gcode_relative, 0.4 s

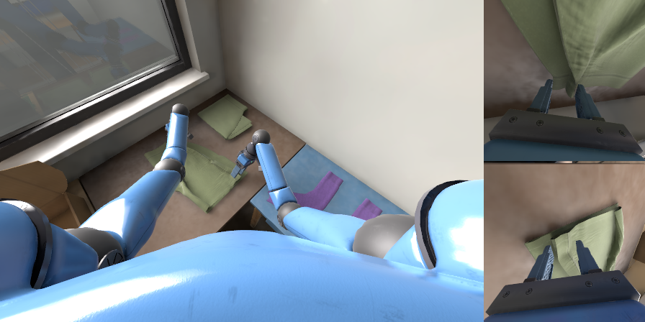R 444 5 41, -28 47 -84, -59 60 53, 45. L 680 355 39, 8 46 -89, -66 69 30, 45. Base. Camera 97 -3 761, 50 -2 -87, -4 -100 0

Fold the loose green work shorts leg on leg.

T2 G91 G1 X15.8 Y-19.5 Z2.3 A-3.3 B-5.2 C-0.7 S45.2
